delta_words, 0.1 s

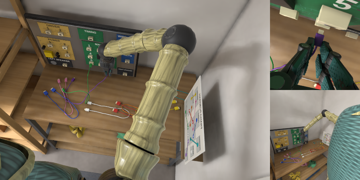R -85 1041 761, 2 99 14, 99 0 -13, 15. Camera 1954, 7 85 52, 100 -8 0

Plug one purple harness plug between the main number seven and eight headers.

R down 2 away 4 close 15
